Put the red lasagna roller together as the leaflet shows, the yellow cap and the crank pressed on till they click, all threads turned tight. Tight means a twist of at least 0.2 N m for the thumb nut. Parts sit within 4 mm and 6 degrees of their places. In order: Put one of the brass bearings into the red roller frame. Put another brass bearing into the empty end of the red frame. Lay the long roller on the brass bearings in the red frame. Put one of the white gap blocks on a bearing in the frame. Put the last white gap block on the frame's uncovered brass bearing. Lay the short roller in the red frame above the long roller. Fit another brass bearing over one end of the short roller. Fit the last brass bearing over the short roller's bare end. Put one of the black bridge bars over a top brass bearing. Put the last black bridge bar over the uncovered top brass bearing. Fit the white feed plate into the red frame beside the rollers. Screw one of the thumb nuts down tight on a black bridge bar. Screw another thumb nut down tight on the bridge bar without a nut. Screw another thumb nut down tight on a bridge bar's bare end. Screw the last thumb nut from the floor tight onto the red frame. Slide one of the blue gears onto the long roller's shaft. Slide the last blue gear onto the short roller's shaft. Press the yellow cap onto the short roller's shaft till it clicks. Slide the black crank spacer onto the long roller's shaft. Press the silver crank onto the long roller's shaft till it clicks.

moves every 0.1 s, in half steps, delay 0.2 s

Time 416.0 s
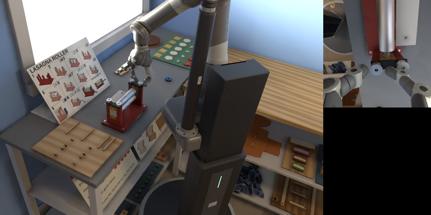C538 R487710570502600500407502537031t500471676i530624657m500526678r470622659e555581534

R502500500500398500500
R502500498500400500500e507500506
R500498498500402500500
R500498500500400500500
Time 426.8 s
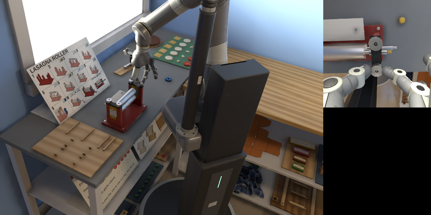C538 R487711570498600498567502574019t500477676i530595676m500519678r470595676e554581529

R500500498500594500500
R500498498500594500500
R500498498500576500500
R500498498500536500500
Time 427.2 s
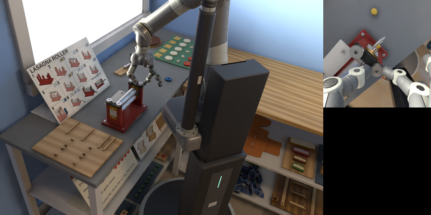C538 R487711570498600500600502503019t500477676i530595676m500519678r470594676e554580528

R500498498500508500500
hold
hold
R500498500500488500500t500505499m500493498
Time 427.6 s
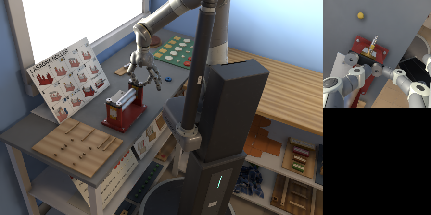C538 R487711570498600500600502493019t500477676i530595676m500519678r470594676e554580528

R500496500500472500500t500501500m500499500
R500494500500444500500t500499500m500501500
R500494500500420500500t500498500m500502500
R500494500500410500500t500496499m500503499
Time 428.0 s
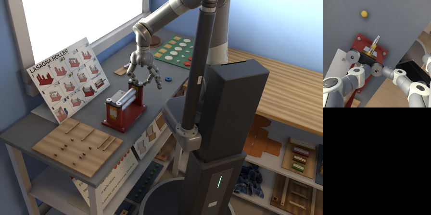C538 R487710570498600500599502517022t500476676i530595676m500521678r470594676e554580528

R500498502500408500500
R500500502500406500500t500498500m500502500
R500500500500406500500i500514492m500502500r500515492
R500500500500406500500t500499500i500520488m500502500r500517491
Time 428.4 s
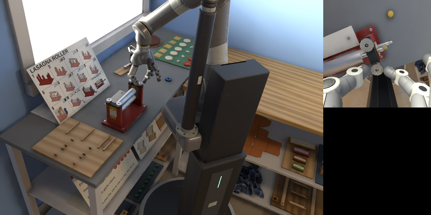C538 R487710570499600499563502577028t500473675i530595676m500524678r470594676e554580528

R500500500500404500500i500520487m500502500r500517490
R500500502500402500500i500515490r500516489e503502515
R498500500498402500500i500510493r500513490
R500498500498396498500i500507494r500509492
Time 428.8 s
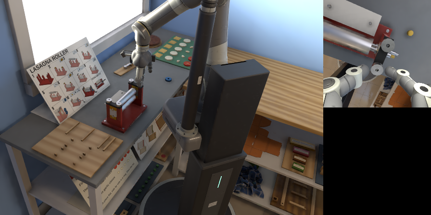C538 R487710570500600498497502600030t500472675i530617663m500526678r470615665e554581530

R500500500500400500500r500505496
R498500500500402500500i500503497
R500500500500402500500i500503497r500501499
R500500500500402500500i500503497
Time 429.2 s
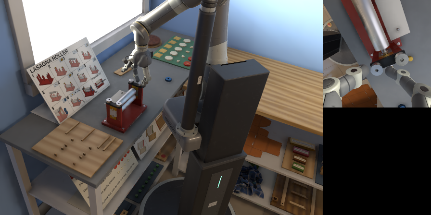C538 R486710570502600499421502561031t500472675i530621661m500526678r470625657e554581532

R500500498500402500500i500503497r500501499
R500500498500402500500i500503497r500504496
R500500498500402500500i500503497
R500500498500404498500
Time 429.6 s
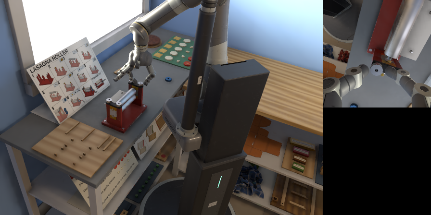C538 R486710570502600500400502498031t500472675i530619662m500526678r470622659e554581532

R500498500500406498500i500506495
R500498500500408500500i500507494
R502500500500408500500i500505496
R502500498500408500500i500503497
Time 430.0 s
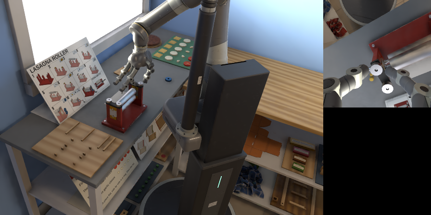C538 R486710570502600502427503431031t500472675i530622660m500526678r470622660e554581531

R502500500500408500500
R502500500500408500500
R502504498500408500500
R502506500500408500500e506502510
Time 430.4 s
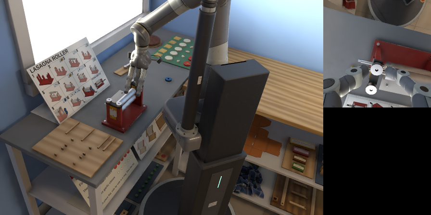C538 R487710570500600502491502400031t500472675i530624657m500526678r470622660e555580529

R500504500500436500500
R500502502500474500500
hold
hold
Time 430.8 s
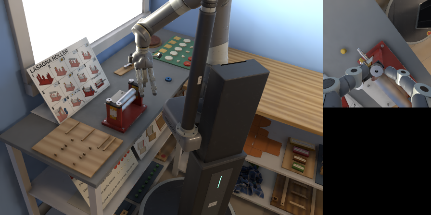C538 R487711570499600502537502407031t500472675i530625657m500526678r470622660e556581531

R500500500500502500500t500502500m500498500r500503497
R502500500500504500500t500504500m500496500
R500498500500510500500m500496500
R500498500500522500500t500504500m500496500
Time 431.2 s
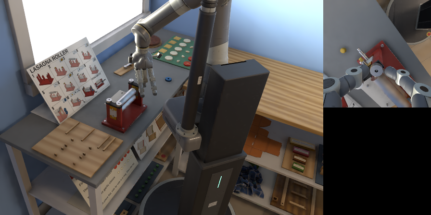C538 R487711570499600502535502407028t500473675i530625657m500524678r470621660e556581531

R500500500500550500500t500499500m500496500
R500500500500576500500m500496500
R500500500500588500500m500495500
R500500500500592500500t500502500m500498499
